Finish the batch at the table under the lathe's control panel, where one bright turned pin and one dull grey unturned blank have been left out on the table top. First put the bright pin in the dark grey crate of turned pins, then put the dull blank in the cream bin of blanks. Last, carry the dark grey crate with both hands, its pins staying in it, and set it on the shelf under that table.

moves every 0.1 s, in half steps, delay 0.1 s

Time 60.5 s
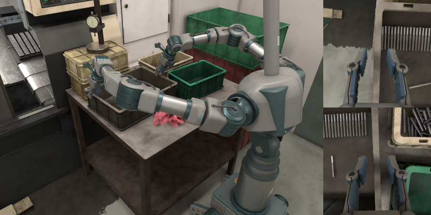C534 R503669584467589533570499571035e600611577 L422669528467588533571500571036e480615440

R489536514 L489534512
R494524509 L494522509
R499508504
L502498498
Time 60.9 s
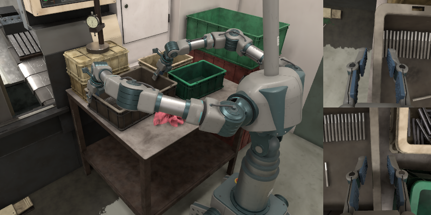C534 R500675586467588533570500571035e599615577 L420675530467589533570499571036e480618444

hold
hold
R502496498500500500464 L504496499500500502464
hold
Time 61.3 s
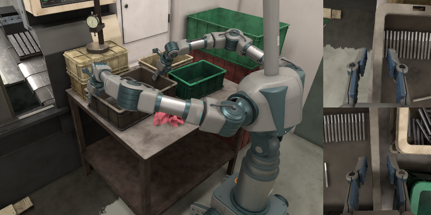C534 R500675586467588533570500571033e598615577 L420675530467588533570500571034e480618444

hold
hold
hold
hold
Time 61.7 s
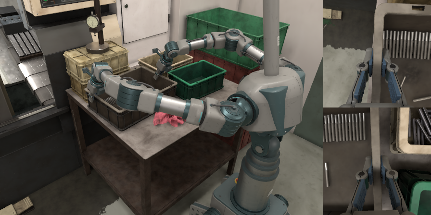C534 R500675586467588533570500571011e598615577 L420675530467588533570500571012e480618443

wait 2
R504476499 L502474498
R505452497 L504450499
R507418495 L507416497
R512398490e503458486 L512394490
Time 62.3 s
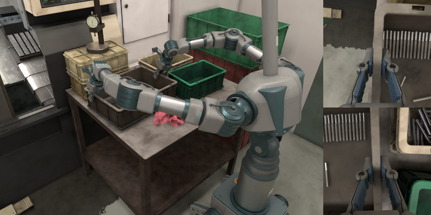C534 R500672586468589532570500571011e599613576 L420673530468589532570500571012e480617443

R523396478 L523392478
R532412464 L532408466
R543444446 L542442448
R549468433e520476502 L551468433
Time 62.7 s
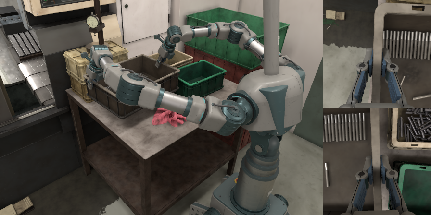C534 R504652581467589533570500571011e604601576 L424651525467588533570500571012e482607434

R555484424e522476501 L557484425e503502419
R558488423e520478500 L559488425500500498500e510502418
R560488423e516480500 L561486425
R559492425e511482496 L561488427
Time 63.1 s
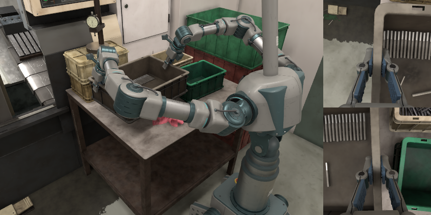C534 R514650567467588533570500571011e609596576 L434650511466588533570501571012e483608418

R549492435e508482493 L553490438
R538492449e501490494 L541490452
R526494465e499494496 L530490468
R519494478e497498497 L523490480
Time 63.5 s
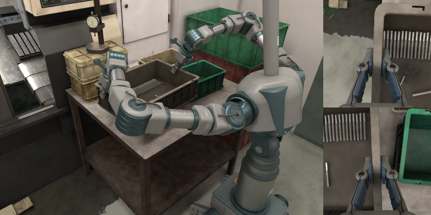C534 R525649552467589533571500571011e612592575 L444649496466588532570501571012e487613402

R513492488e496502499 L514490491
Re494504499
hold
hold
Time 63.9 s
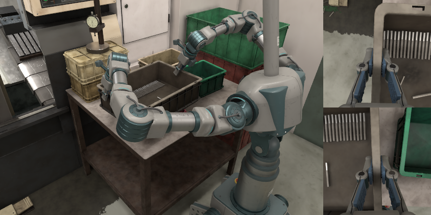C534 R526649550468589533571499571011e612591575 L446650494467589532570501571012e487614400

hold
R505492497 B495500500
B487500500
B477500500
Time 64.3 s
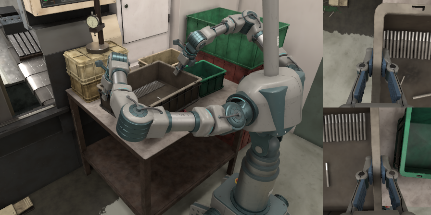C534 R526649550468589533571500571011e613591575 L446650494467589532570501571012e488614400

B468500500
B459500499
B452500499
B445501500
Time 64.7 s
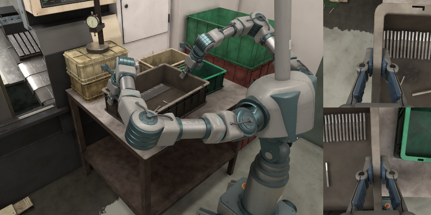C534 R537649538468589533571500571011e626591561 L457650482467589532570501571012e500614386

B440501500
B436500499
B433500499
B432500500
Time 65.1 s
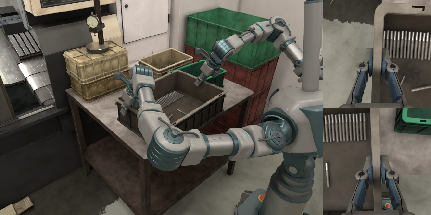C534 R553649521468589533571500571011e639591545 L472650465467589532570501571012e513614371

B432500500
B433500499
B436501499
B440501500
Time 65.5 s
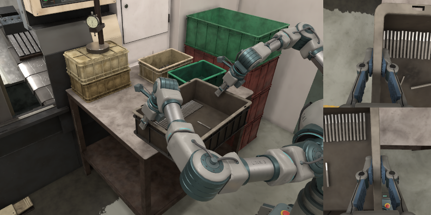C534 R573649499468589533571500571011e660591523 L493649443467589532571501571012e533614349

B445500500
B452500500
B460500500
B468500499
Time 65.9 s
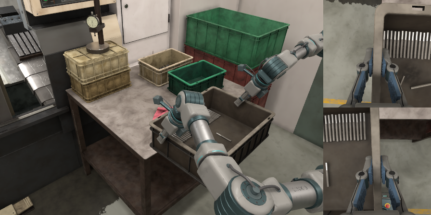C534 R591649478468589533571500571011e679592502 L510649423467588533571501571012e552614327

L506490501 B477500499
B485500500
hold
hold
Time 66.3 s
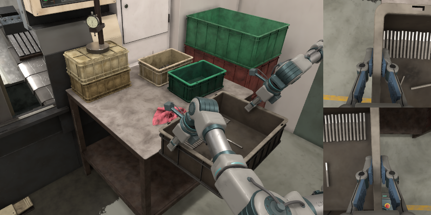C534 R598649472468589533571500571011e684592496 L517649416467589533571501571012e557614322

hold
hold
hold
hold
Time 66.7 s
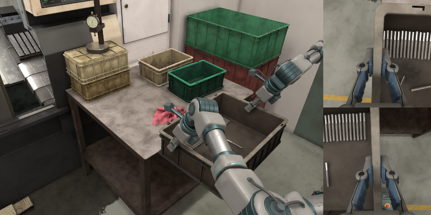C534 R597650472468589533571500571011e683592497 L516650417467589532571501571012e557614322

hold
R504490499500500500500 L504490499500500500500
R506496499e490520506 L506494499e494512507
R506508499e484548517 L506506499e490536508
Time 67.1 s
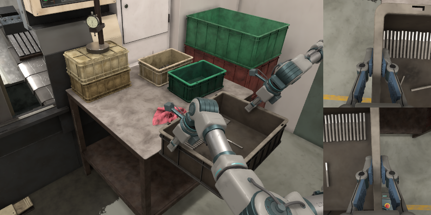C534 R597649472468589533571499571011e683591496 L516650417467589532571500571012e557614323

R504526501500500500500e478574526 L504524499500500500500e486560509
R502538500498500500500e474588527 L502536500e483570511
R502544500e474592527 L502544500500500500500e486572509
R504542499e474588523 L504540499500500500500e486572509
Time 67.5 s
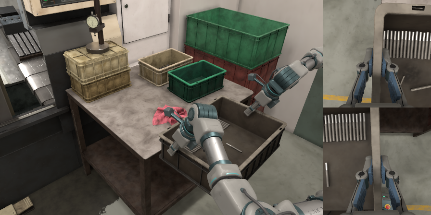C534 R597658473469589532571499570011e679610503 L516658417468589532571501571012e554629324

R504536499e477582520 L505534497e488568510
R506536499500500500500e478580518 L506534499e488566510
R507532497e478572516 L507530497e490558508
R505526497e479562512 L505524497e490552510
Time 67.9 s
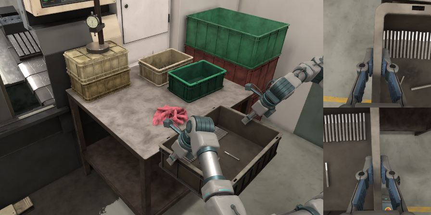C534 R597668473469589532571499571011e675627508 L516669417468589531571501571012e552643325

R505528497e479564512 L504524499e490554510
R504528499e479562512 L504524499e490550510
R504530499e479566512 L504526499e490554510
R506528499e477568511 L504524499e490554510
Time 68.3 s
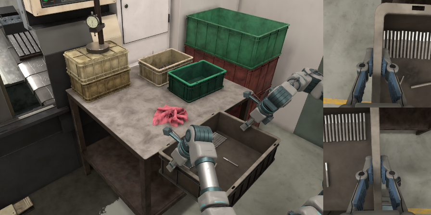C534 R597675473469589532571499571011e672637510 L516676417468589531571501571012e550652325

R507528497e475570511 L507528497e490554508
R505528497e473574511 L505524497e490558508
R505526497502500502500e472576508 L505522497e490560510
R507516497e472568506 L505512497503500503500e489556512
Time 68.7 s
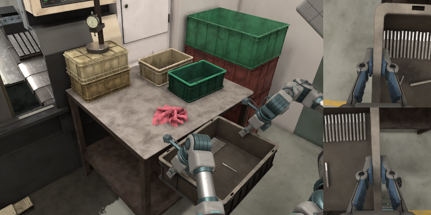C534 R597684472469589532571499571011e667653512 L516684417468590531571501571012e548664326

R507502497502500502500e477556501 Le490544510
R507490497e486532499 L505486497
hold
L507488497502500502500
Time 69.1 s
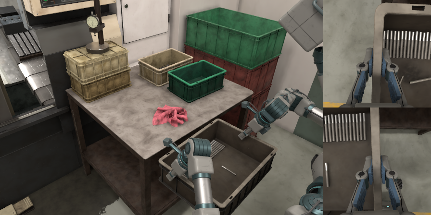C534 R597686472468589533571499571011e662664513 L516687417467589532571501571012e547673328

hold
hold
R515510507e518502512 L514510509
R529530519e540498525 L526528520
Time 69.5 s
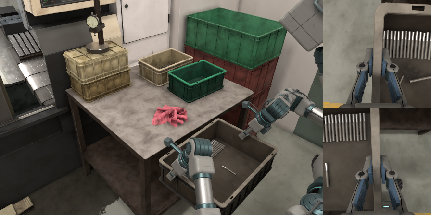C534 R597687472468589533571500571011e664664514 L517687417467589532571501571012e547673328

R541550529500502500500e556492533 L538548533
R547562537500502500500e568488535 L544560540500502500500
R550568542e568506533 L550566544500502500500
R552568542500502500500e565532531 L550564544500502500500
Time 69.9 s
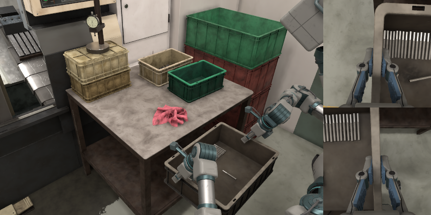C534 R606700480467588533571500570011e678663522 L524701425466588533571501571012e546677331

R551568540e560546525 L550564544
R551566540e563548522 L548566541
R551566538500504498500e562546518 L548566541500504500500
R549568539e564546514 L548566541
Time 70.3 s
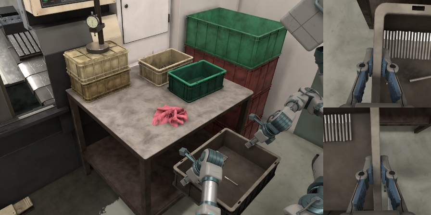C534 R616717489467588534571500570011e693673527 L534718435467588533571501570012e543684339

R544570542e564554508 L542568544
R536572543498504498500e560556505 L535570545
R525574544e549546500 L525572546498504500500
R514574546e538538496 L514572548
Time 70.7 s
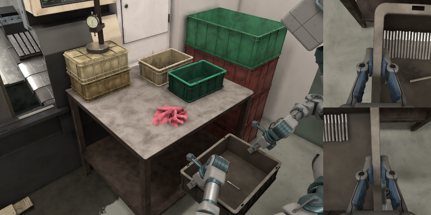C534 R624733497468588534572500569011e704682528 L541733444467588533572501570012e542691347

R504574546500504500500e524536495 L501574549
R494574546e508534493 L492572547
R488574546500504500500e497534493 L486574546500504500500
R484570546e492532492 L483570548
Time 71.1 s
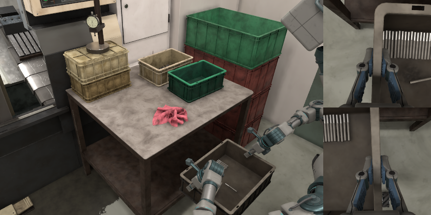C534 R624754509468589534573500569011e711692527 L541754457468589533573501569012e544703360

R484570546e486532491 L482570547
R482570547500504500500e480532489 L479570549
R482572545e475534491 L480572547500502502500
R482568545e472534490 L480568547
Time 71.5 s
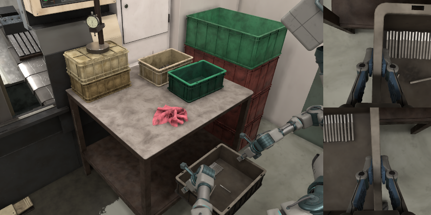C534 R620770518469589534573500568011e710697525 L537770466469589534573500568012e546709369

R486556536e474530488 L484556537500502502500
R490538528502504500500e475522491 L487538530
R492522519e477516493 L490522518
R495512513e483512494 L494512511500502502500
